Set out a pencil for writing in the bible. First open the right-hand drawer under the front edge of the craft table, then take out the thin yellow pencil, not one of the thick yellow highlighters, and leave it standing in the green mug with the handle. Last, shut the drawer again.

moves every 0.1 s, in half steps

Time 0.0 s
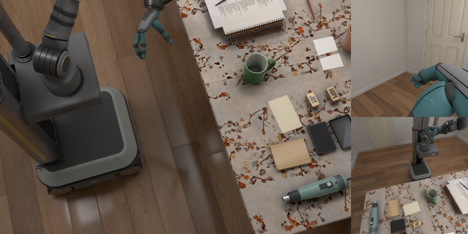C569 R473819426533566432419483444080t513490603i518589604m503590605e406824487

R501500497
R503500497504496498500t500506501i500494501m500494500
R504502494511490495500t500511501i500489501m500488500
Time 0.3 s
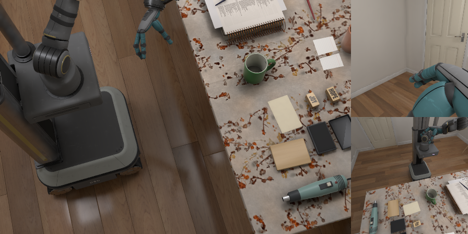C569 R473819426533566432419483444080t513491604i518587605m503588605e406824487

R506502489520482492500t500511501i500488501m500488500
R508504484527476487500t500512500i500489500m500488500
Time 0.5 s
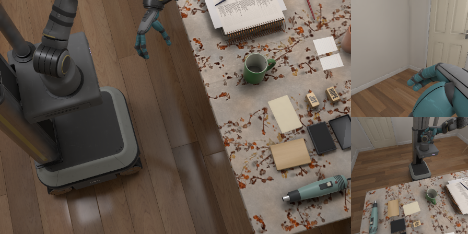C569 R473820425537568437421487440067t513499605i518579606m503580605e404822487

R511506480532470483500t500511500i500489500m500488500
R514508481534468482500t500512500i500489500m500488500
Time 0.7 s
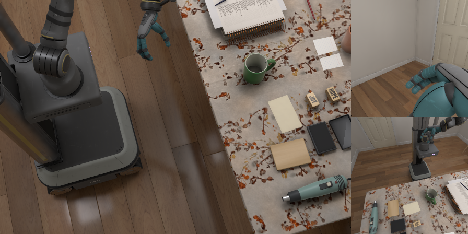C569 R474820424545571446426496433054t513505605i518572606m503573605e401819485

R516510481534468482500t500512500i500489500m500488500
R518510480534468482500t500507500i500493500m500496500
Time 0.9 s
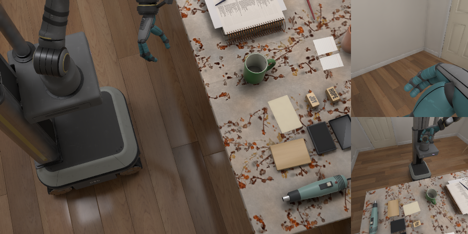C569 R476821423553573458432506427040t513512605i518565606m503565605e397815483

R519512477533468480500t501510499i500493499m500497499
R519514477535468479500t500500499i500497500m500497500
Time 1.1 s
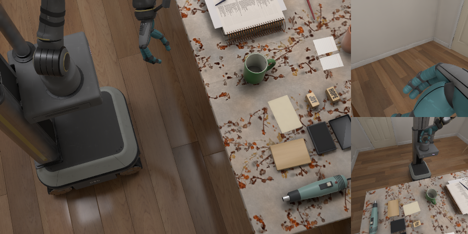C569 R477822422558574466438514423035t513515605i518562606m503563605e394812480

R519516477534470477500t500503500i500498500m500496500
R521518476534470477500t500511498i500491498m500495499
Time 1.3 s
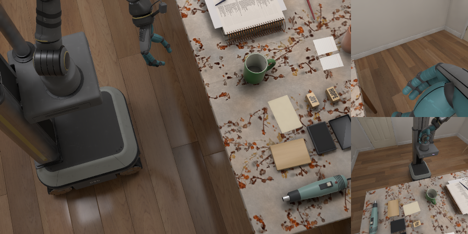C569 R479823420567572482448528419030t513518604i518560605m503561605e390808477

R522520476534472477500t500501501i500499500m500498500
R524522473534472477500t500506499i500496499m500497499
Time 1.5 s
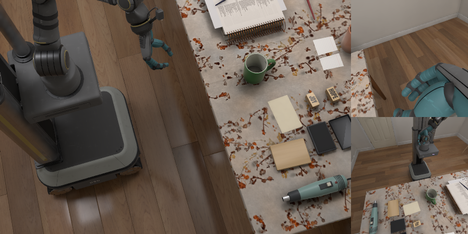C569 R481825419573569495457539418020t513524604i518555604m504559605e387805473

R525524472535474475500t500496501i500504501m500501501
R527528472535476475500
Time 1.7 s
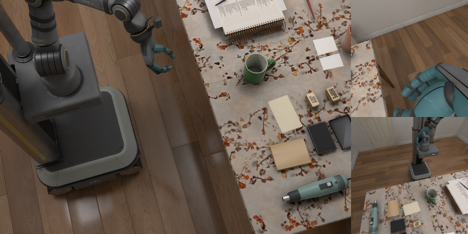C569 R483826418576565504464547419021t513523604i518556605m504558605e385803468

R531532470537478474500
R532536467537480474500
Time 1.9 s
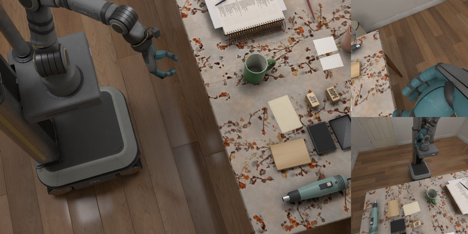C569 R485829415581556518476560423025t513521604i518558605m503559605e383800463

R534542467539482473500
R537548463539484473500
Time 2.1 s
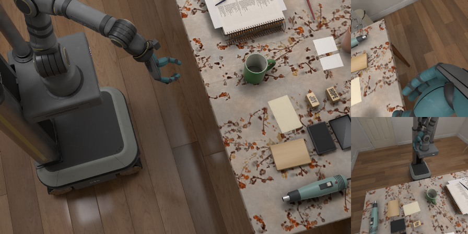C569 R488831414583550526482567428026t513520605i518559605m503559605e383799457

R539558463541488473500
R542566459541490474500
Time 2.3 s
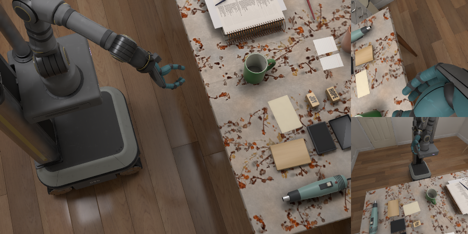C569 R491835410585538537493577437026t513520605i518559605m503559605e384797450

R545580458544494475500
R549594456545498477500
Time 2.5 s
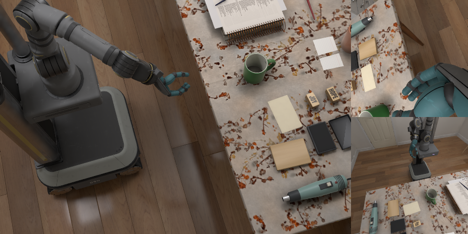C569 R495841407586527543500585447026t513520605i518559605m503559605e386796443

R552610457544506482500
R551622460543510489500
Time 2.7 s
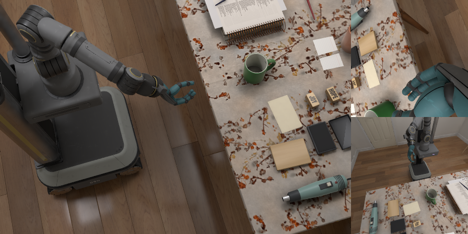C569 R499849404588516545506591458026t513520605i518559605m503559605e390797433

R547632466539514495500
R540638471535516501500e550550380
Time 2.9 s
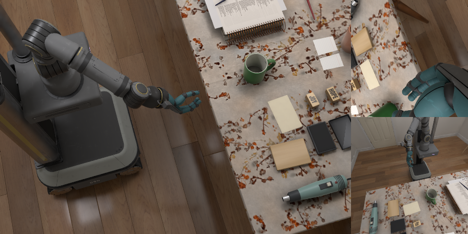C569 R503859400590508544506595469026t513520605i518559605m503559605e394800423

R533640480529516508500
R526642485524518512500
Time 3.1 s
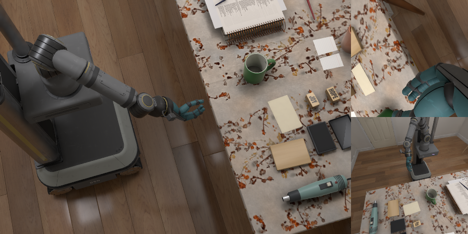C569 R506871398591506540504597477026t513520605i518559605m503559605e398804413

R520642492522518517500
R512642497517518521500
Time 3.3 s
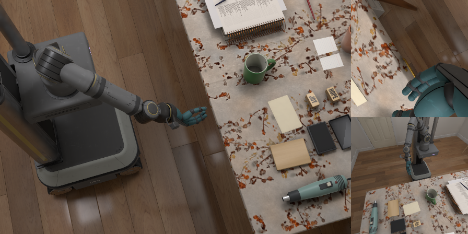C569 R508882397593506536499599484026t513520605i518559605m503559605e402809406

R503642501514518524500
R495642504510516529500
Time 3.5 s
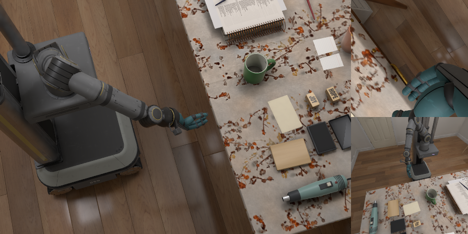C569 R509894397594511532492599489026t513520605i518559605m503559605e407814403

R492630506506514530500
R488612507502510527500
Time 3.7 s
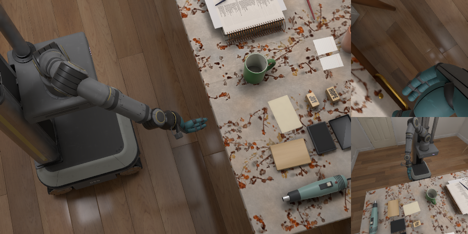C569 R508906397594518529484598492026t513520605i518559605m503559605e412818401

R490578506502508521500
hold
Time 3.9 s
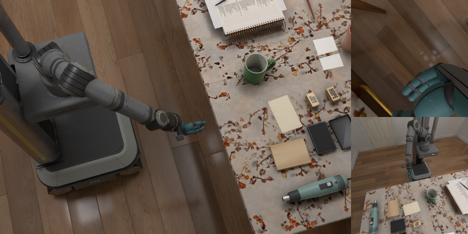C569 R507914398593524527477597493026t513520605i518559605m503559605e415821402

R497518503
hold
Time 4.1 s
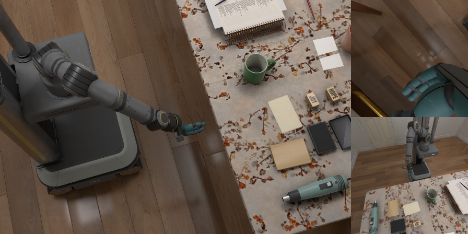C569 R507916398593526526475597494026t513520605i518559605m503559605e417821402

hold
hold
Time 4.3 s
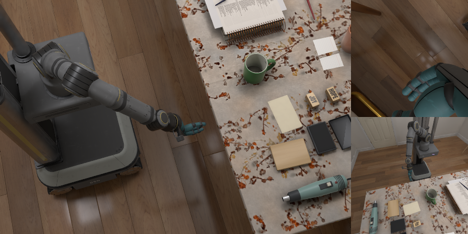C569 R507916398593526526475597493026t513520605i518559605m503559605e417821402

R507506501501500493500
R514516503504500483500
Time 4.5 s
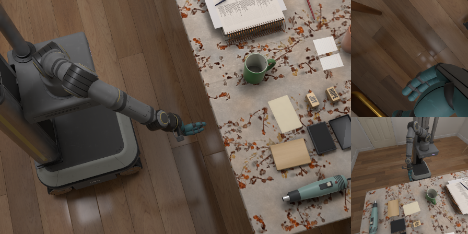C569 R507917398594524526477597494026t513520605i518559605m503559605e417822402

R524526505508498473500
R530528505511498463500
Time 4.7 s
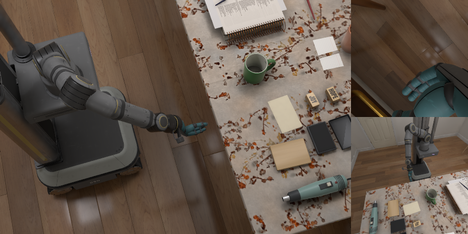C569 R509919399595517527484599496026t513520605i518559605m503559605e414827395

R541526505511500459500
R549520504511502459500
